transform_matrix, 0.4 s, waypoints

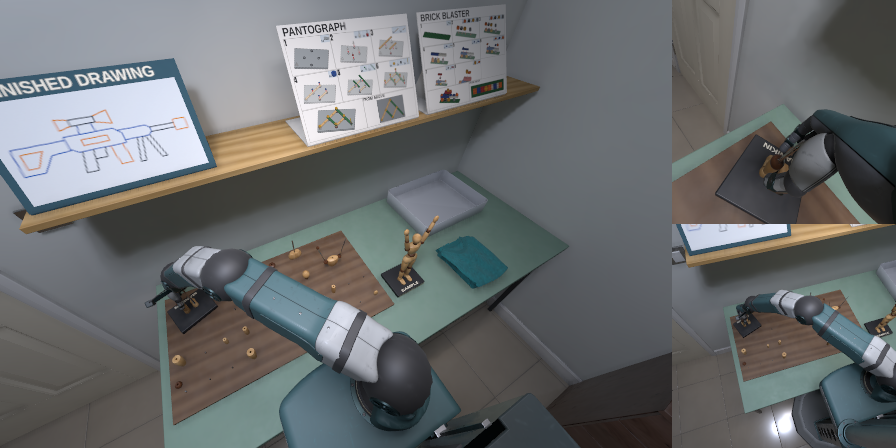R 632 442 105, -19 14 -97, 94 31 -14, 23, tips 15 21 124, 15 73 125, 6 43 74. Base. Head -28 47. Camera 11 136 947, 61 -32 -73, -46 -89 0
matrix: -0.282 0.941 -0.187 0.632 0.940 0.310 0.140 0.442 0.189 -0.136 -0.972 0.105; gripper: 0.023; thumb: 0.015 0.021 0.124; index: 0.015 0.073 0.125; middle: 0.006 0.043 0.074
base: 0.000 0.000 0.000
head: -0.481 0.818

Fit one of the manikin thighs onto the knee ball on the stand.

matrix: -0.282 0.941 -0.187 0.632 0.940 0.310 0.139 0.442 0.189 -0.136 -0.972 0.121; thumb: 0.015 0.020 0.124; middle: 0.006 0.044 0.074
base: 0.000 0.000 0.001
